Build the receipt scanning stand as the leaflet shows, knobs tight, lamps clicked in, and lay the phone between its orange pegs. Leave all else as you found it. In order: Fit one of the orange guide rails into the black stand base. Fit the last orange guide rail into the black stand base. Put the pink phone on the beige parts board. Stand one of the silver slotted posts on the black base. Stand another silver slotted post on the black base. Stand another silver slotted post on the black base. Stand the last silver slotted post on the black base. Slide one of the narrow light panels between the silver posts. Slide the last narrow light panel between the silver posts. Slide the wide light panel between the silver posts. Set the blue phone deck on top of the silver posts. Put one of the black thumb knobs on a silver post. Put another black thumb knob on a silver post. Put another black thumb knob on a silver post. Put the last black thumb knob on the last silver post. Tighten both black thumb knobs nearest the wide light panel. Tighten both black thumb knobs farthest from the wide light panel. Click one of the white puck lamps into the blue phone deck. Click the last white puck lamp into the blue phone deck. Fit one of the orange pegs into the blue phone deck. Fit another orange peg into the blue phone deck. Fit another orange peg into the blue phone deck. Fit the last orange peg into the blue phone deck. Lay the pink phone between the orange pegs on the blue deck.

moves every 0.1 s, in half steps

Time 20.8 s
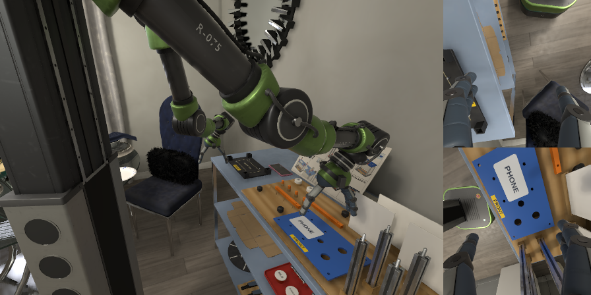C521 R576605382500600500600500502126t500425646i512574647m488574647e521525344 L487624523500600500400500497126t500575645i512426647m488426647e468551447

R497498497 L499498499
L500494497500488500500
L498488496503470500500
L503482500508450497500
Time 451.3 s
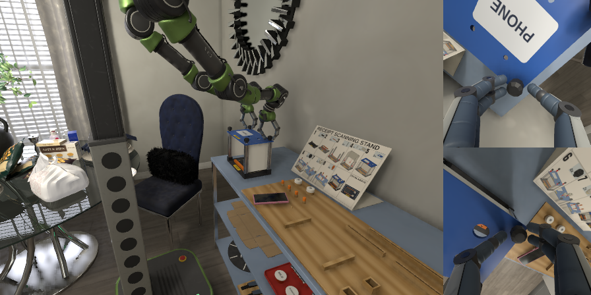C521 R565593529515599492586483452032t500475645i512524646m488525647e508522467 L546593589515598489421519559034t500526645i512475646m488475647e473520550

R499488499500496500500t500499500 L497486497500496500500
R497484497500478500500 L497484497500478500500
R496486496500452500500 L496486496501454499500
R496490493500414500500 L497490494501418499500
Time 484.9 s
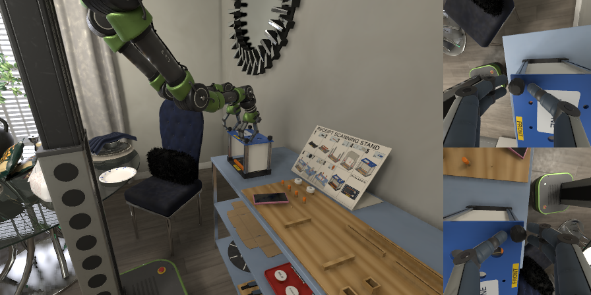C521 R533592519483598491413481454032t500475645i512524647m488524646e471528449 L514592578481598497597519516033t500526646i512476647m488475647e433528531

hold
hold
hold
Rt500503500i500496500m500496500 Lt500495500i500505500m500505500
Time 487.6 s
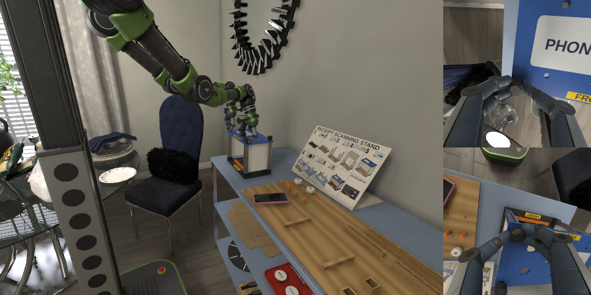C521 R533592518490598517448480583018t500482645i512517646m488517646e475521456 L513592577496598519523520405018t500518645i512483647m488483646e439521537

R494498495499650501500 L493496496499650501500
R493498496499650501500 L493496496499650501500
R493498496499650501500 L493496499499648501500
R491496497499650501500 L493496499499648501500
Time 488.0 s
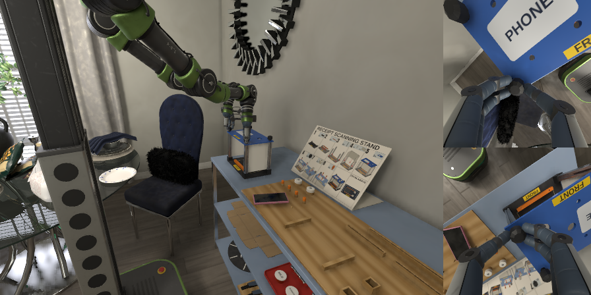C521 R532592518505598519523480595018t500482645i512517646m488517646e479516458 L513592577511598517449520417018t500518645i512483647m488483646e443516538

R493498499500650503500 L493496499500648503500
R493498499501650501500 L494496500501648501500
R494498500501650501500 L494496500501650501500
R494498500501650501500 L494496500501650501500
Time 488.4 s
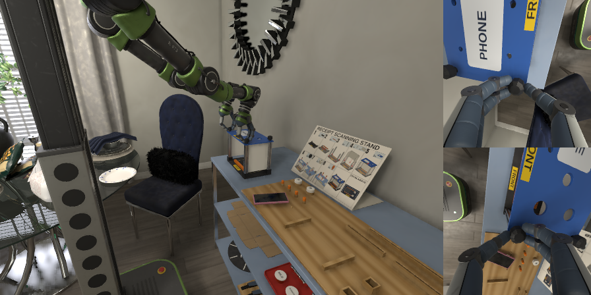C521 R532592518518598510584480550018t500482645i512517646m488517646e481515458 L513592578520598505405520478018t500518645i512483647m488483646e445515537

R494496500501650501500 L496496502501650501500
R496498502501650501500 L497498500501648501500
R497498500501650501500 L499496501501648501500
R499498501501650501500 L500496500501650501500
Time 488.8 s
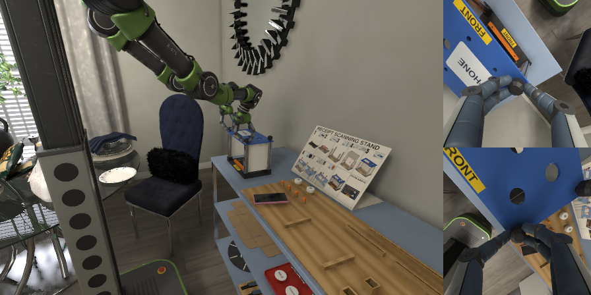C521 R532592519520598495595480475018t500482645i512517647m488517646e480519454 L513592578517598489417520552018t500518645i512483647m488483646e443519533

R499498501501650501500 L500496500503650503500
R500498500501650501500 L500496500503650500500
R500498500503650500500 L501496499503648500500
R501498499503648500500 L501498499503648500500
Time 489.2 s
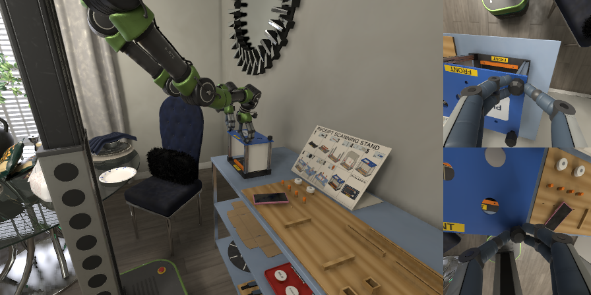C521 R532592519509598482548480415018t500482645i512517647m488517646e477524450 L513592578504598480479520596018t500518645i512483647m488483646e438524531

R501498499504642498500 L501496499503642500500
R500498500503604500500 L501496499501604499500
R499498499501562499500 L499496499501562499500
R497498500501526499500 L499496499
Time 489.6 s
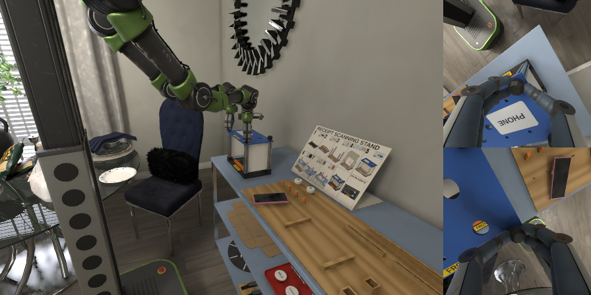C521 R533592519497598481490481402018t500482645i512517647m488517646e474528448 L514592578492598482539519590018t500518645i512483647m488483646e435527530

hold
hold
hold
Rt500505498i500495498m500495498 Lt500494498i500506498m500505499
R497496497500498500500t500502500i500498500m500498500 L497496497500498500500t500498500i500502500m500502500
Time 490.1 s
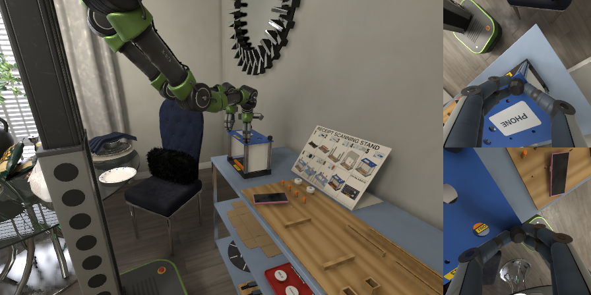C521 R533592519497598481486481403018t500482645i512517647m488517646e473528448 L514592578492598483542519589018t500518645i512483647m488483646e435528530

R497496497500492500500t500499500i500501500m500501500 L497496497500492500500t500501500i500499500m500499500
R497494497500480500500t500498500i500502500m500502500 L497494497500480500500t500502500i500498500m500498500
R496494496500442500500t500497500i500503500m500503500 L494492497500442500500t500503499i500497499m500497499
R494492495500400500500t500496500i500504500m500504500 L493490499500400500500t500504500i500496500m500496500
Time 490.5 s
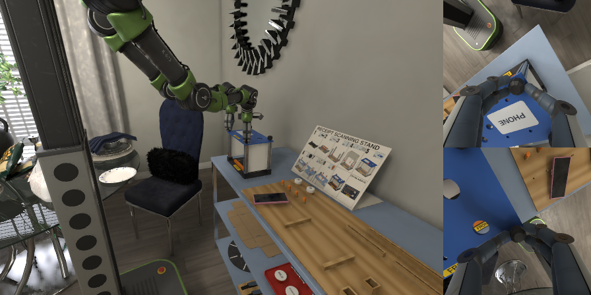C521 R532592519499598481495481402023t500479645i512519647m488520647e474528448 L513592578493598482533519592023t500521645i512480647m488481647e435528530

R493492496500366500500t500495500i500505500m500505500 L491492497500366500500t500505500i500495500m500495500
R493494496500350500500 L491496497500350500500
R493496496501344501500 L494498497503344500500
R496498496500342503500 L494496497503342500500
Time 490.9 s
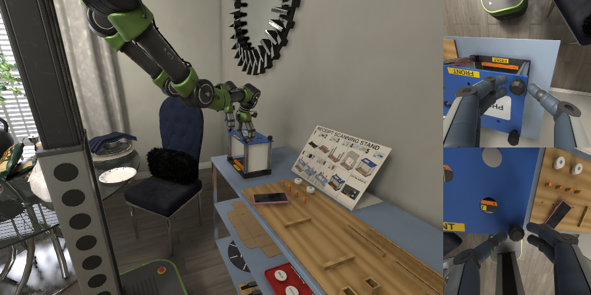C521 R532591518514598485562479424032t500475645i512524647m488524647e477524450 L513591578508598481463520591033t500525645i512476647m488476647e439524531

R494498495500340503500 L493496496501342501500
R494496495500340503500 L494496495501342501500
R493496493500340503500 L494496495500342503500
R494496492500340503500t500500501 L494496495499342501500
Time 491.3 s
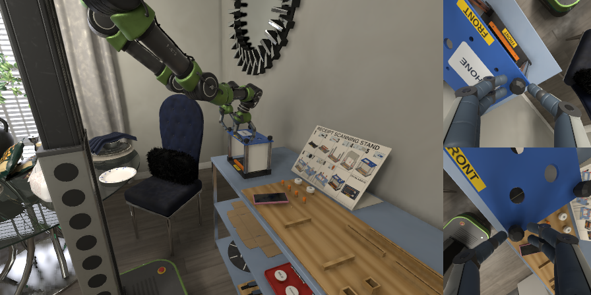C521 R532591518520598500598480497033t500474645i512524647m488524647e480519454 L513591578519598494408520533033t500526645i512476647m488476647e443519534

R497496492499340501500 L496496493499342501500
R498498490499340501500 L494496492499342501500
R500496492499342501500 L496496493499340501500
R500498492496342502500 L497496492499340501500
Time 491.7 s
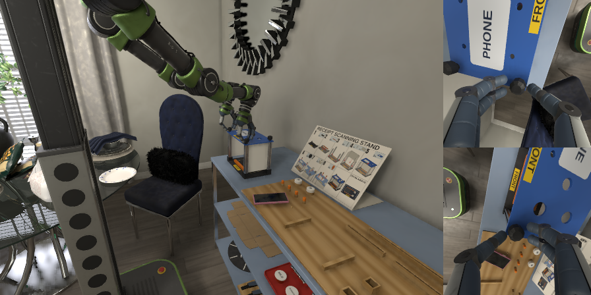C521 R533591518514598515567479571033t500474646i512524647m488524647e480516457 L513591577518598510414520453033t500526645i512476647m488476647e445515537

R500496494497340500500 L498496493499340501500
R500496494497340500500 L498496493497342500500
R501498496497340500500 L500498494499342499500
R501498496499340499500 L500498494499342499500
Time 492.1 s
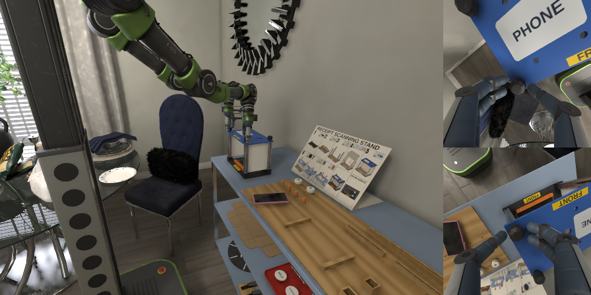C521 R533591518498598520491480598033t500474646i512524647m488524647e478518458 L513591577504598520478520405033t500526645i512476647m488476647e442518538

R503498497499340499500 L503496494499340499500
R501498496499340499500 L501498496499340499500
R503498497499340499500 L503496497497340497500
R501498499500340497500 L501498499498340496500
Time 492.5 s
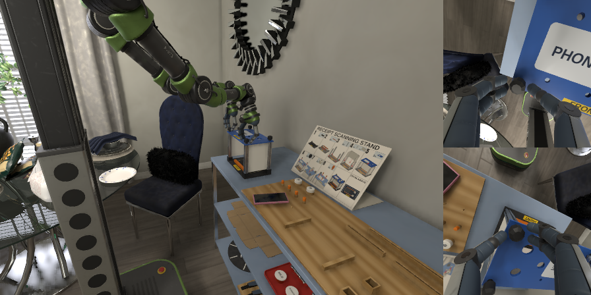C521 R533591518483598512421480557033t500474646i512524647m488524647e474523454 L514591577488598517557521421033t500526645i512476647m488476647e437523536

R500498500500340497500 L501498499500342497500
R501500501501344496500 L503500500500346497500
R500502500501364496500 L503502500500366497500
R501504501503392497500 L503504500500392497500
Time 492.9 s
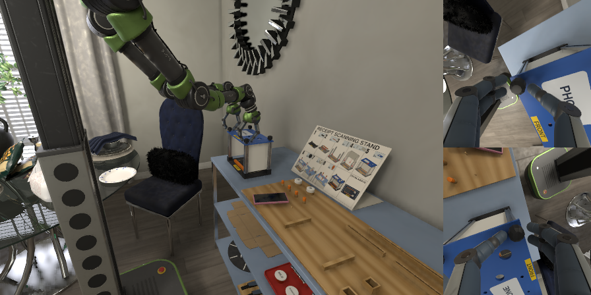C521 R533591519481598496404480480033t500474646i512524647m488524647e472527450 L514591578480598502597520488033t500526645i512476647m488476647e434527533

R501504499501430499500 L501504499500430497500
L500500497501462499500
R500500497
L497498497
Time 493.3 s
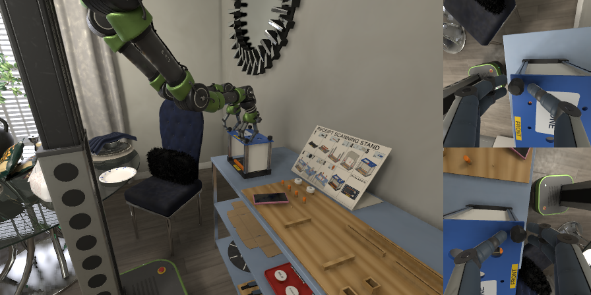C521 R533592519483598491414481453033t500474646i512524647m488524647e471528449 L514592578481598496597519517033t500526645i512476647m488476647e433528531

hold
hold
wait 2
Rt500506500i500494500m500495500 Lt500496500i500505500m500505500
hold
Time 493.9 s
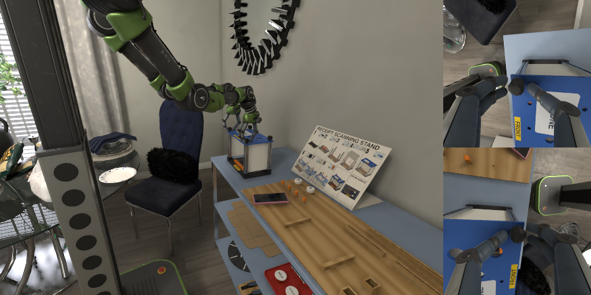C521 R533592519483598491414481452027t500477646i512522647m488522647e471528449 L514592578481598497596519518029t500524645i512478647m488478647e433529531

Rt500506500i500494500m500495500 Lt500496500i500505500m500505500
Rt500506500i500494500m500495500 Lt500496500i500505500m500505500
Rt500506500i500494500m500495500 Lt500496500i500505500m500505500
Rt500502499i500498499m500499500 Lt500496500i500505500m500505500
Rt500511495i500491496m500492497 Lt500499500i500501500m500501500
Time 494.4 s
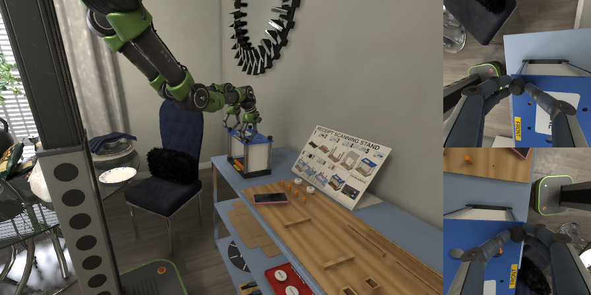C521 R533592519483598491414481452020t500481647i512518648m488519647e471528449 L514592578481598497597519518020t500520646i512483647m488483647e433528531

Rt500521490i500484493m500485494 Lt500490496i500508497m500508497
Rt500527486i500479491m500480491 Lt500480491i500515493m500515493
Lt500475487i500520491m500520491
Ri500479491 Lt500476488
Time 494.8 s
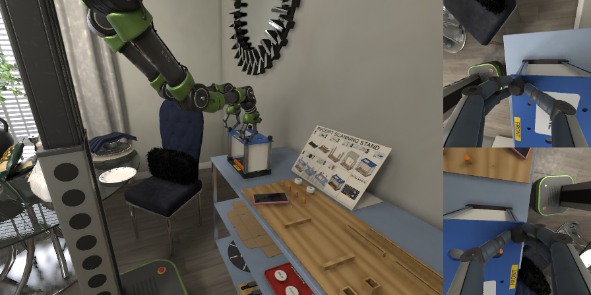C521 R533592519483598491414481452016t500484644i512517647m488517646e471529449 L514592578481598497596519518016t500517644i512484646m488484646e433529531

Rt500524488m500480492 Lt500477489m500520491
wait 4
R496494496 L496494496
L496492496
hold
hold
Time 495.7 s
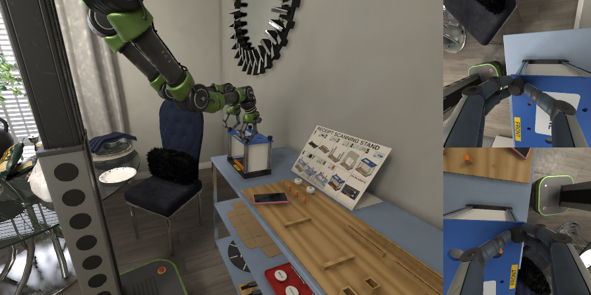C521 R533592519483598491414481452016t500484644i512517647m488517646e471529449 L514592578481598497597519518016t500517644i512484646m488484646e433529531

hold
R497494494500522500500 L497494494500522500500
R497494492500548500500 L497494494500550500500
R497494492500588500500 L497494492500588500500
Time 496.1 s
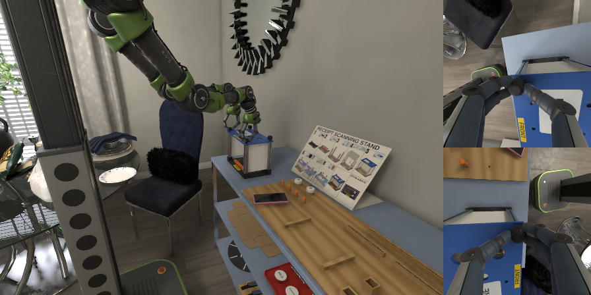C521 R533592518482598493409481464016t500484645i512517647m488517646e471529449 L514592578481598499598519505016t500517644i512484646m488484646e433529531

R497494492500618500500 L495494490500618500500
R497494492500640500500 L495494490500640500500
R495494490499650499500 L495494490499650499500
R495494490499654499500 L494494492499654499500
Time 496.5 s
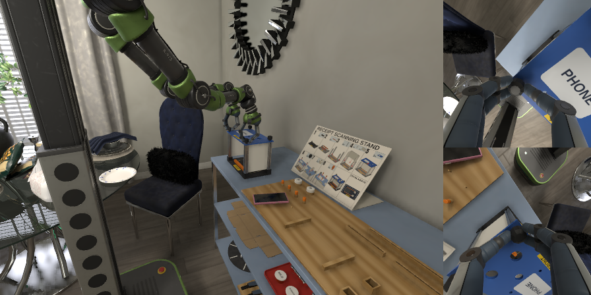C521 R533592518481598507408480532016t500484645i512516647m488517646e472526451 L514592577484598513577520439016t500517644i512484646m488484646e435526534

R494494492499656499500 L494494492499654499500
R493496493499656499500 L493494493499654499500
R493496493499656499500 L491494495499654501500
R491496495497654500500 L491494495499654501500
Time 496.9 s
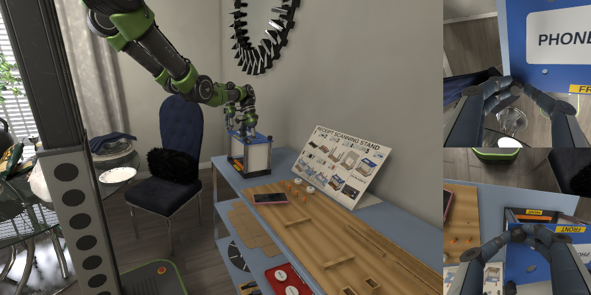C521 R533592518493598519461480590016t500484645i512516647m488517646e475522455 L513592577499598520508520402016t500517644i512484646m488484646e439521536

R491494495499654501500 L491494497499654501500
R491496495499654501500 L491496497499654501500
R491496497499656501500 L491496497499654501500
R493496499499656501500 L493496499500654503500
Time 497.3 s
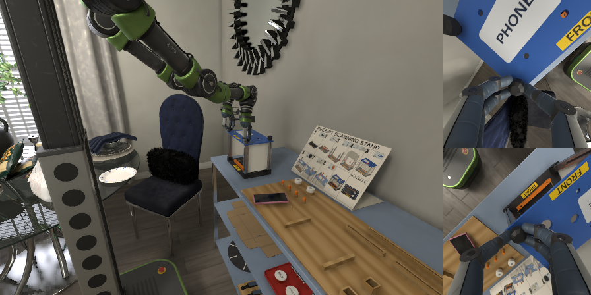C521 R532593518509598518538480590016t500484645i512516647m488517646e479517458 L513593577514598515434520428016t500517644i512484646m488484646e443516538

R493496499500656503500 L493496499500654503500t500478490i500520491m500521491
R494496500500656503500 L494496500500656503500
R494496500501656501500 L496496502500656503500
R496496502501656501500 L496496502501656501500
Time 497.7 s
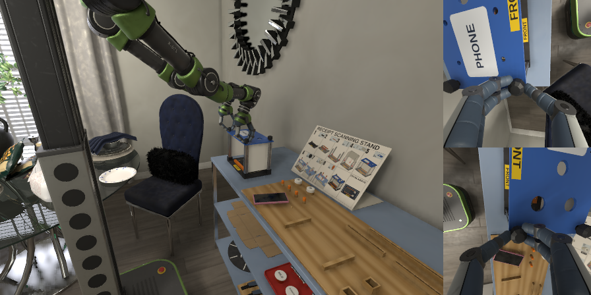C521 R532592518519598506592480534016t500484644i512516647m488517646e481516457 L513593578520598500402520499016t500517644i512484646m488485646e445516536

R496496502501656501500 L496496502501654501500
R499496501501656501500 L497496503501654501500
R499496501503652503500 L499496501503652503500
R499498501504634501500t500524489i500479490m500480491 L499496501504634501500
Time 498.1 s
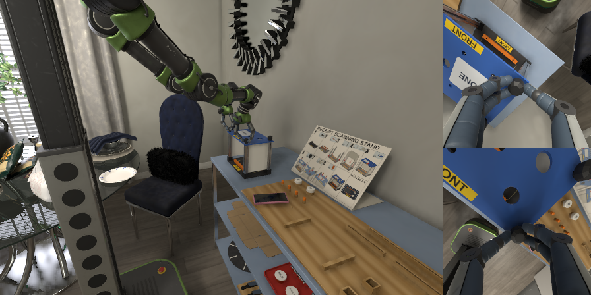C521 R532592519518598490588480457016t500484645i512516647m488517646e479520453 L513593578514598485431520570016t500517644i512484646m488485646e442520533

R500498500503608500500 L497496500503608500500
R499498499503572500500 L497496500503570500500
hold
hold
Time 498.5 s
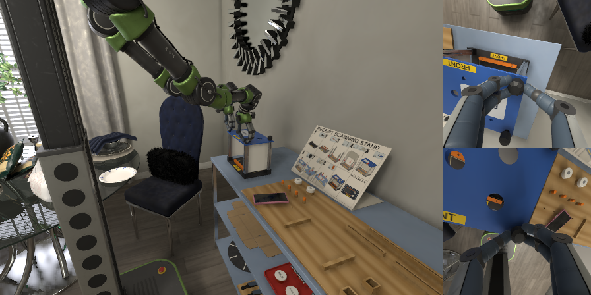C521 R532593519512598486566481428016t500484645i512516646m488517646e478523451 L513593578507598483462519591016t500517644i512483646m488485646e439524531

hold
hold
hold
R498496496501520499500
R498496496501538499500
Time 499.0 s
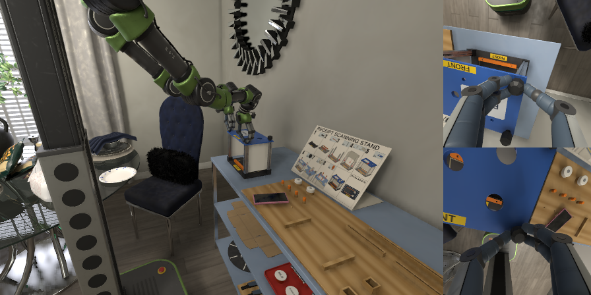C521 R532593519512598486565481426016t500484645i512516646m488517646e477524450 L513593578507598483463518591016t500517644i512483646m488485646e439524531

R500496497499564499500 Li500522491
R500496497499580499500
R500498497500568500500
R498498496501544499500
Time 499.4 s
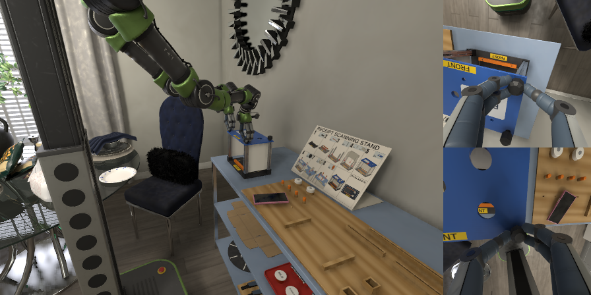C521 R532593519507598482537481409017t500483645i512516646m488517646e476526449 L513593578507598483463518591016t500517644i512483647m488485646e439524531

hold
hold
hold
hold
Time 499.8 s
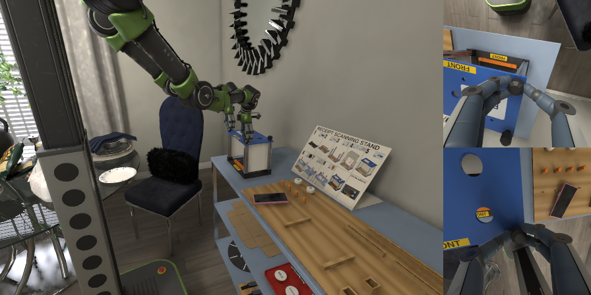C521 R532593519505598482530482406016t500483645i512515646m488518646e475526449 L513593578507598483463518591016t500517644i512483647m488485646e439524531

R494496495t500518492i500485494m500483493 L496494496t500484494i500518493m500516494
R494494495499500499500t500506498i500495498m500494498 L496492496499500499500t500494498i500506498m500505498
R494492495499494499500t500499500i500501500m500501500 L496492496499496499500t500501500i500499500m500499500
R493492496499482499500t500498500i500503500m500502500 L496492496499488499500t500502500i500498500m500498500
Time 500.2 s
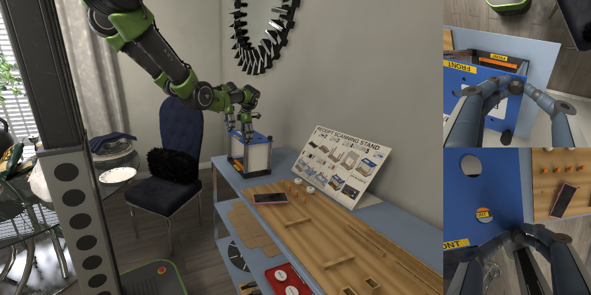C521 R532592519506598482530481406019t500481645i512516646m488519647e475527448 L513592578507598483462519591019t500519644i512482647m488484647e439524531

R491490495499446499500t500498500i500504500m500503500 L494490495500464500500t500503500i500497500m500497500
R493490493500408500500t500497500i500504500m500504500 L493488493500436500500t500503500i500497500m500496500
R493492493500376500500t500495500i500506500m500504500 L494490495500412500500t500505500i500495499m500493499
R496494493500360503500 L496494496500400500500t500504501i500496500
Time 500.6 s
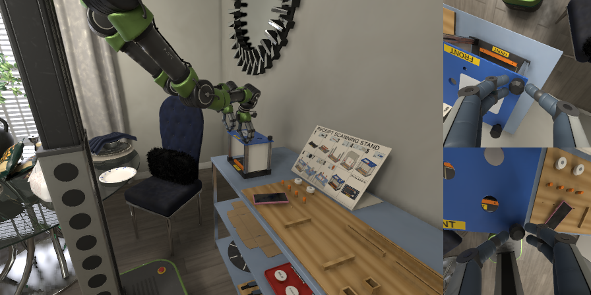C521 R532591518513598485562480424028t500477645i512521646m488523647e476525450 L512591578512598485440519578028t500523644i512478647m488479647e440523531

R496498496499354501500 L496498496500396500500m500497500
R497498494500356503500i500501500m500501500 L496500496500398500500i500499500
R494502495500374503500 L494502495500410500500
R494502495500400503500 L494504495499428501500
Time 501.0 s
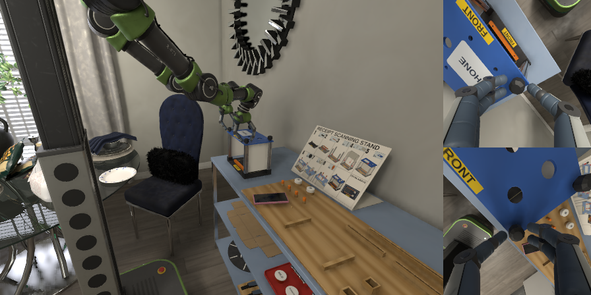C521 R532591518520598498597480488033t500475645i512524647m488524647e480520454 L513591578518598494409520536033t500525645i512476647m488475646e443519534

R494502495500436503500 L494502495499454501500
R496500496500466500500 L496500496
R497500494500486500500 L496498496500490500500
R498498496
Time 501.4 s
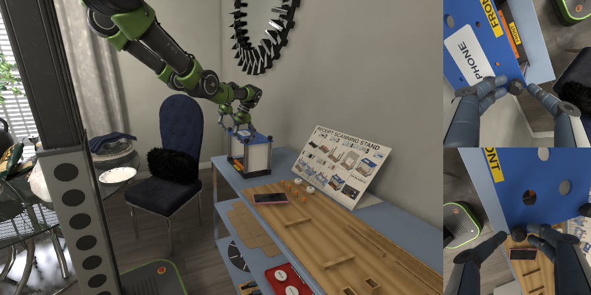C521 R531592518519598503597481515033t500475645i512524647m488524647e480518455 L512592578519598497403519517033t500525645i512476647m488475646e444517535

hold
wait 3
L499498499
R500498497
hold
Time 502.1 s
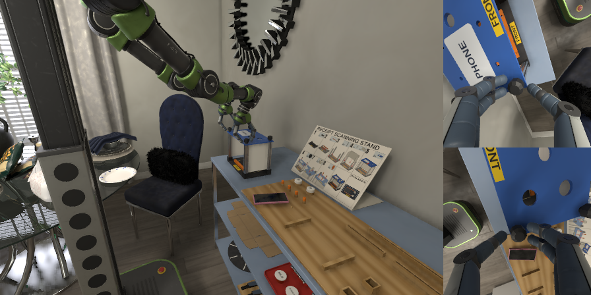C521 R532592518519598503597481516033t500475645i512524647m488524647e480517455 L512592578519598497403519516033t500525645i512476647m488475646e444517535

L497498497
hold
R497498497
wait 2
Rt500505500i500495500m500495500 Lt500495500i500505500m500505500
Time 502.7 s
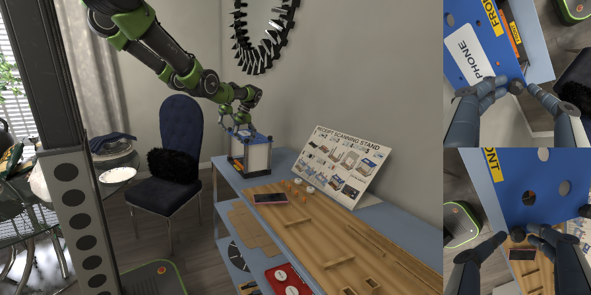C521 R532592518519598503597481516032t500475645i512524647m488524647e481517456 L512592578519598497403519516033t500525645i512476647m488476647e444517535

hold
Rt500505500i500495500m500495500 Lt500495500i500505500m500505500
Rt500505500i500495500m500495500 Lt500495500i500505500m500505500
Rt500505500i500495500m500495500 Lt500495500i500505500m500505500
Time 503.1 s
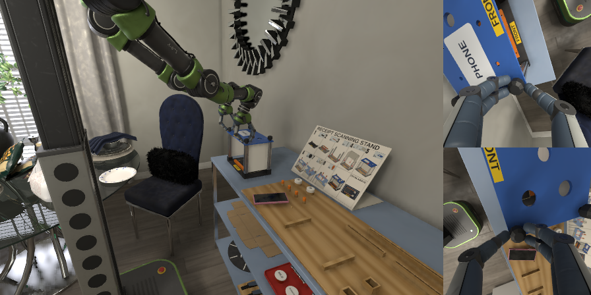C521 R532592518519598503597481516021t500481646i512518647m488519647e481517456 L512592578519598497403519516021t500519646i512481647m488481647e444517535

Rt500499500i500495500m500499500 Lt500498500i500501500m500501500
Rt500509496i500493497m500493497 Lt500491496i500507497m500507497
Rt500519491i500487494m500485494 Lt500482491i500515494m500515494
Rt500523490i500484493m500483493 Lt500475487i500521491m500520491
Rt500521491 Lt500477488
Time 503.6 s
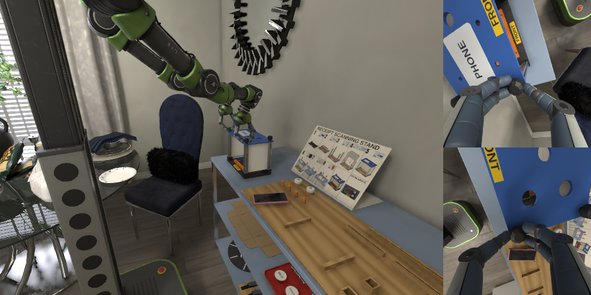C521 R532592518519598503597481515017t500483644i512517646m488517646e481517456 L512593578519598497403519516016t500516644i512482646m488483646e444517535

Rt500522490i500482493m500482493 Lm500520492
Rt500523489i500481492m500481492 Lt500478489
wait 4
R497494494 L498494496
L498492496
hold
hold
hold
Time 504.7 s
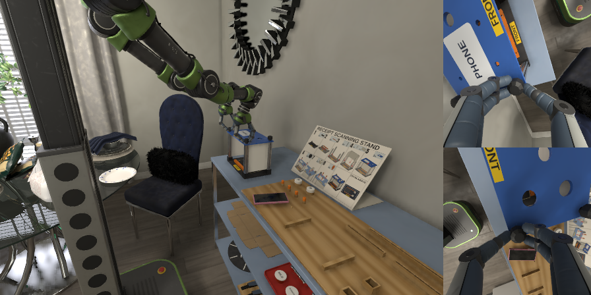C521 R532592518519598503597481515016t500483644i512517646m488517646e481517455 L512592578519598497403519516016t500516644i512483646m488483646e444517535

R496496496500522500500 L497494497500522500500
R497496497500546500500 L497494497500548500500
R499498499500584500500 L499496499500584500500
R497498500500606500500 L500496500500606500500
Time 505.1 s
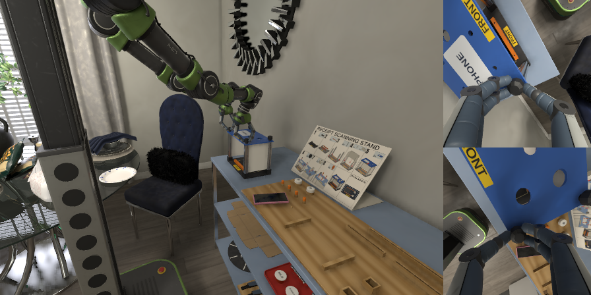C521 R532592518519598499598481497016t500483644i512516646m488517646e480518455 L513592578518598493408519534016t500516644i512483646m488483646e443518534

R496498499500592500500 L499498499501592501500
Ri500484493m500478491 L497498497503560500500
hold
Rt500521490i500487494m500475489 L496498493t500478490i500524490m500516493
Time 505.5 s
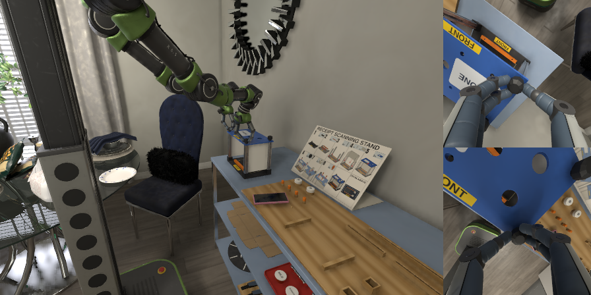C521 R532592519517598492590481460014t500484644i512512645m488519647e479520453 L513592579514598487428519567015t500516644i512481647m488486645e442521533

hold
hold
L496498493500512500500
R495498490500502500500 L496498493500526500500
